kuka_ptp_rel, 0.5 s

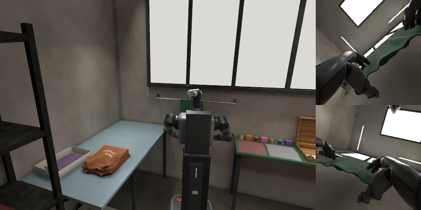R joints 34 31 -49 58 -135 -85 162, 627 -90 960, 85 28 45, -49 12 86, 80, tips 17 -2 124, 28 95 125, 6 94 125, -17 95 121. L joints 51 19 -74 29 -99 -102 173, 679 97 971, 85 -14 51, 50 -11 -86, 80, tips 16 1 124, 28 -95 125, 6 -95 124, -17 -95 121. Torso joints 598. Base. Camera -1390 151 1680, 96 12 -26, 12 -99 -1

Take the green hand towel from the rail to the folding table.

R: PTP_REL {A1 0.18, A2 1.80, A3 0.29, A4 3.37, A5 1.07, A6 2.19, A7 -0.85}
R: GRIP(79.7)
L: PTP_REL {A1 0.56, A2 3.09, A3 0.09, A4 5.63, A5 0.11, A6 1.68, A7 -2.65}
L: GRIP(79.9)
